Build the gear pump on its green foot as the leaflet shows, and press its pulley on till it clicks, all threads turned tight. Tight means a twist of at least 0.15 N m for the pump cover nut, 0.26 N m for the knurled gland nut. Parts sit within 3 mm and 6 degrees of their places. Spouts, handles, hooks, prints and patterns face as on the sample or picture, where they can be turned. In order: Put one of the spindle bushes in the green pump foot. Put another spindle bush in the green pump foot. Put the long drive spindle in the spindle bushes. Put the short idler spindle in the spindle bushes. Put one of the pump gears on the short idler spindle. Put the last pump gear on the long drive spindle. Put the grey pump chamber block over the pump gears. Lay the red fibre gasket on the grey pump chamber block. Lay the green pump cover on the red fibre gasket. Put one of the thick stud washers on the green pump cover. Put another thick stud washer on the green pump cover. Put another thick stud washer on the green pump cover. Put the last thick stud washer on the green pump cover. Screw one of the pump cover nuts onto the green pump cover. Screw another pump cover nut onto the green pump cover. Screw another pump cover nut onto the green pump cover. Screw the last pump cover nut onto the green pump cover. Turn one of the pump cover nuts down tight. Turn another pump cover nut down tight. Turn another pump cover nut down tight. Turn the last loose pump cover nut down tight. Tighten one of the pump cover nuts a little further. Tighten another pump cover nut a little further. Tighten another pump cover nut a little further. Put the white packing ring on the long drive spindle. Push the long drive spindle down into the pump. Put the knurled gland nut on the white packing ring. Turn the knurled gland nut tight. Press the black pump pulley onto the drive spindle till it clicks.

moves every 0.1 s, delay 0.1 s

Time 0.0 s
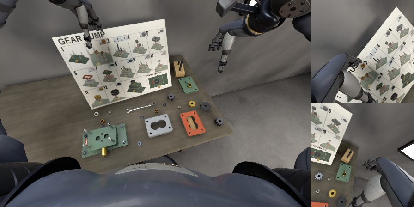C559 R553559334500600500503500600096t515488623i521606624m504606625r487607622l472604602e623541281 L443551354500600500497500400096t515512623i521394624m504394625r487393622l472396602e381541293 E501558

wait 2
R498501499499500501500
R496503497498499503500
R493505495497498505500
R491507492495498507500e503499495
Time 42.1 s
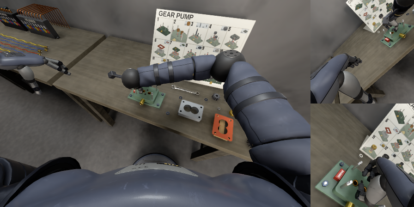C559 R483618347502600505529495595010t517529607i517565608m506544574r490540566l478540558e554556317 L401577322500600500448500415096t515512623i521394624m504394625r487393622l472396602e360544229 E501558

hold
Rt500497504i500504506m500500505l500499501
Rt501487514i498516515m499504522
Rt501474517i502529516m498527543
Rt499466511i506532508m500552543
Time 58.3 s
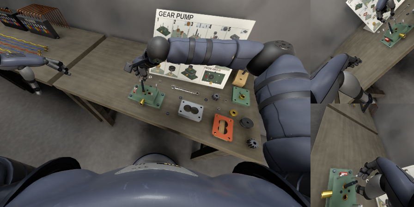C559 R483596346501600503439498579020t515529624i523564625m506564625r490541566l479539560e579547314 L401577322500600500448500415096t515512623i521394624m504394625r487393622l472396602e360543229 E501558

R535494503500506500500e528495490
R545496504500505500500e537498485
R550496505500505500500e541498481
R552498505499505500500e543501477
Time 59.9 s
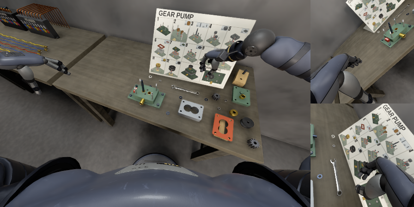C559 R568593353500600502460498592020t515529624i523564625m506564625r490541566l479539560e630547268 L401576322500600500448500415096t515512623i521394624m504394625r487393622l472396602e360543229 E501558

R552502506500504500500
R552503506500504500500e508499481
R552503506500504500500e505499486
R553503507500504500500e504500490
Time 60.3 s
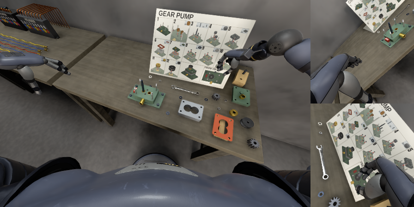C559 R590595356500600501466499594020t515529624i523564625m506564625r490541566l479539560e633548260 L401577322500600500448500415096t515512623i521394624m504394625r487393622l472396602e360543229 E501558

R552505508500505499500e502501493
R551506510500506499500e501501498
R549508514500507500500e499501505
R548508519500508500500
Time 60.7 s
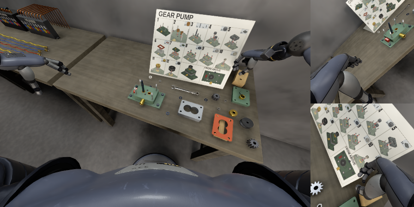C559 R616598361500600501474499597020t515529624i523564625m506564625r490541566l479539560e634549259 L401577322500600500448500415096t515512623i521394624m504394625r487393622l472396602e360543229 E501558

R546507525500509500500
R543507530500509500500
R539508534500509500500
R536510535500510499500
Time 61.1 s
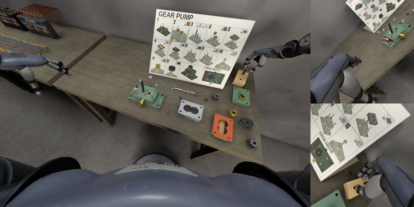C559 R633601371499600500486499599020t515529624i523564625m506564625r490541566l479539560e629550271 L401577322500600500448500415096t515512623i521394624m504394625r487393622l472396602e360543229 E501558

R530517532500511499500
R523523526500511499500
R513525515500508499500
R504521505500505499500
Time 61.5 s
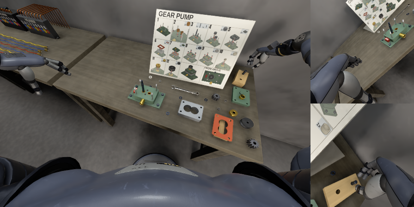C559 R645610383500600500502500600020t515529624i523564625m506564625r490541566l479539560e620555285 L401577322500600500448500415096t515512623i521394624m504394625r487393622l472396602e360543229 E501558

R500512501501502500500
hold
hold
hold
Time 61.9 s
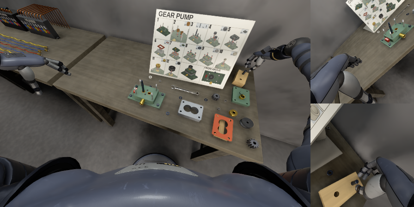C559 R645613383500600500503500600020t515529624i523564625m506564625r490541566l479539560e619556285 L401577322500600500448500415096t515512623i521394624m504394625r487393622l472396602e360543229 E501558

hold
hold
R501504500
R500508500
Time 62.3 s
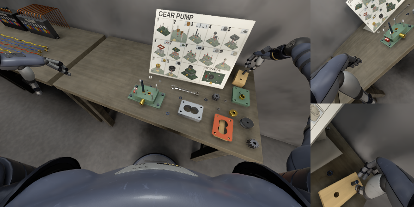C559 R645614383500600500503500600020t515529624i523564625m506564625r490541566l479539560e619557286 L401577322500600500448500415096t515512623i521394624m504394625r487393622l472396602e360543229 E501558

R500511500
R500512500
R500511500
R500509500
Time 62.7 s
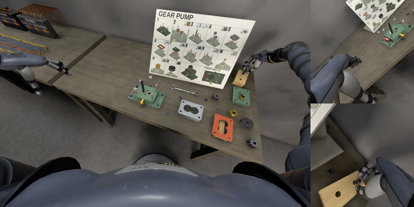C559 R645619383500600500503500600020t515529624i523564625m506564625r490541566l479539560e618559286 L401577322500600500448500415096t515512623i521394624m504394625r487393622l472396602e360543229 E501558

hold
hold
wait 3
Rt500505500i500495500m501495500
hold
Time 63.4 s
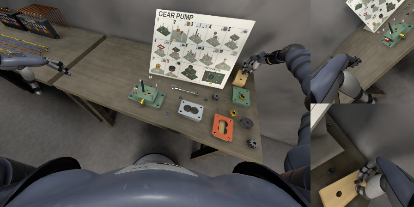C559 R645620383500600500503500600019t515530624i523564625m506564625r490541566l479539560e618560286 L401577322500600500448500415096t515512623i521394624m504394625r487393622l472396602e360543229 E501558

Ri500495500m500495500
Rt500504500i500495500m500495500
Rt500504500i500495500m500495500
Rt500504500m500495500
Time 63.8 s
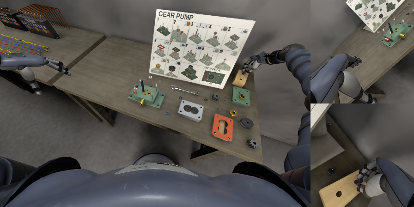C559 R645620383500600500503500600007t515535624i524558626m506557625r490541566l479539560e618560286 L401577322500600500448500415096t515512623i521394624m504394625r487393622l472396602e360543229 E501558

Rt500499500i500500499m500495500
Rt501504499i499496499m500499499
Rt501510497i499494498m500498498r500500498l500500498
Rr500500497l501500497
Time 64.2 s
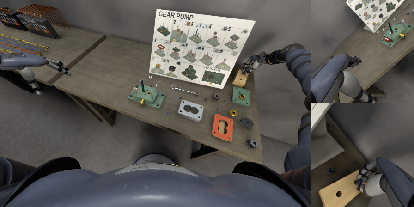C559 R645620383500600500503500600005t515535625i524556626m507554625r490541566l479539560e618560286 L401577322500600500448500415096t515512623i521394624m504394625r487393622l472396602e360543229 E501558

R500498500
R500494500r500500497l501501497
R500490500r500500497
R499488499r500500497l500500498
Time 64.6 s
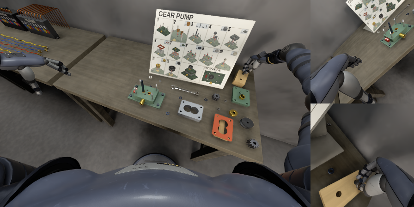C559 R645618383500600500503500600004t514536624i524556626m507554625r490540562l479540556e618559286 L401577322500600500448500415096t515512623i521394624m504394625r487393622l472396602e360543229 E501558

R500487499m499497499r500500497l500500498e503490497
R500487500t502509497i499494498l500500498
R500490500r500501497l500501498
Rt502509497l500501498
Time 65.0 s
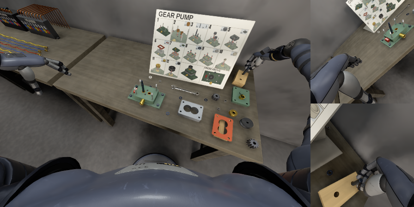C559 R645613384500600501503499600003t514537624i525556626m506553625r490540559l479540553e619556285 L401577322500600500448500415096t515512623i521394624m504394625r487393622l472396602e360543229 E501558

Ri498493497m500499499
Rt502509497r499501499l500501499
Ri498492497
R497495498r499501499
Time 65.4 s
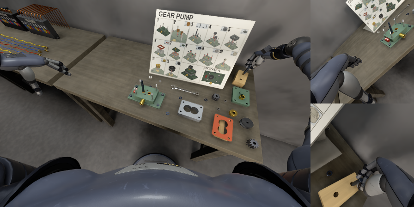C559 R645613383500600500503500600002t514538624i525557626m506553624r490542557l478541551e619556285 L401577322500600500448500415096t515512623i521394624m504394625r487393622l472396602e360543229 E501558

R493487495m500498499r500501499
R484482489t502509497i497491497
R472484481500501500500
R463488474
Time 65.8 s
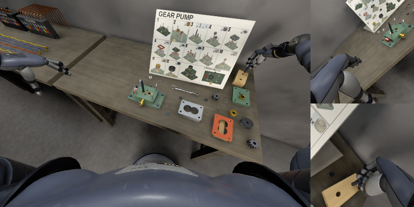C559 R638607379500600500504500600002t514538624i524557626m506553624r490543556l478542551e626552276 L401577322500600500448500415096t515512623i521394624m504394625r487393622l472396602e360543229 E501558

R459490471
R457492471501500501500
R456494471
R455495471
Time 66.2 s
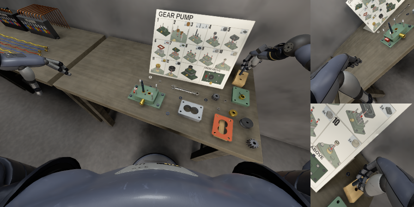C559 R620603366500600502505498600002t514538624i524557626m506553624r490543556l478542551e632549262 L401577322500600500448500415096t515512623i521394624m504394625r487393622l472396602e360543229 E501558

R455495473
R454495475500500501500
R453495477e502496494 Le501500500
R452496480500500501500e500495501
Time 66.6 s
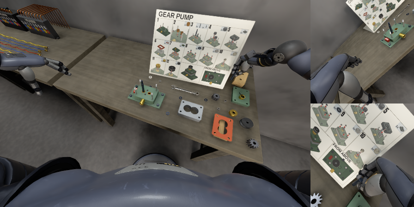C559 R603601357500600503505497600002t514538624i524557626m506553624r490543556l478542551e634548257 L401577322500600500448500415096t515512623i521394624m504394625r487393622l472396602e360543229 E501558

R451496483500501501500
R449497487500502501500t503510497i498490496m500499500
R448498493500502500500
R448498497500502500500
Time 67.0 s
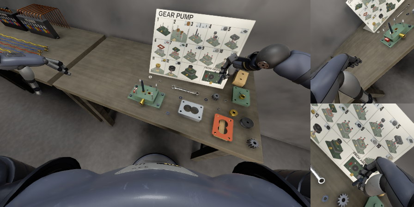C559 R581599350499600503507497600002t514538624i524556626m506553624r490543556l478542551e632548264 L401577322500600500448500415096t515512623i521394624m504394625r487393622l472396602e360543229 E501558

R448497498500502501500
R448496497e480497537
R448495496500501500500e477496539
R448495496501501500500e472496540
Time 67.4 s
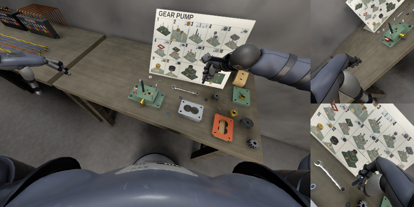C559 R559598349499600504509497600002t514538624i524556626m506553625r490543556l478542551e624547280 L401577322500600500448500415096t515512623i521394624m504394625r487393622l472396602e360542229 E501558

R449495496e470496538
R449495495e467497537
R449494495500501501500e463497536 Le500502501
R448494494e461495534
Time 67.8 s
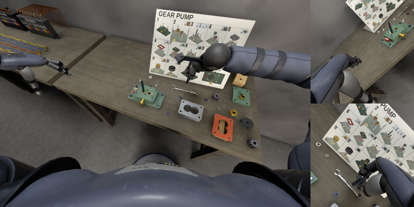C559 R536596347499600504510496599002t514538624i524556626m506553625r490543556l478542551e610546296 L401577322500600500448500415096t515512623i521394624m504394625r487393622l472396602e360543229 E501558

R448494494501500500500
R449495494501500500500
R449499494
R449505494e452501522
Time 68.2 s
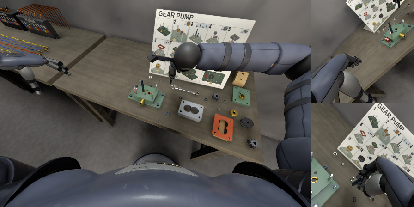C559 R511594345498600505511495599002t514538624i524556626m506553625r490543556l478542551e590545309 L401577322500600500448500415096t515512623i521394624m504394625r487393622l472396602e360543229 E501558

R450511494501500501500 Le500501501
R458519495
R469528496501501500500
R483532497
